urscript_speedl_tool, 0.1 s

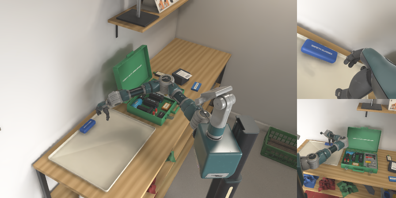R -209 1187 1283, 1 100 -1, -75 1 66, 62, tips 15 8 124, 24 86 125, 6 86 125, -10 40 66, -21 39 60. Base. Camera 1284, 4 62 78, 100 -7 0

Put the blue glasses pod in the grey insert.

speedl(in_tool([0.190, 0.170, 0.037, -0.08, 0.00, -0.54]), a=5)
rq_move(89)
set_thumb([0.000, 0.000, 0.000])
set_index([0.000, 0.000, 0.000])
set_middle([0.000, 0.000, 0.000])
set_ring([0.000, 0.000, 0.000])
set_little([0.000, 0.000, 0.000])
set_base([0.000, 0.000, 0.00])
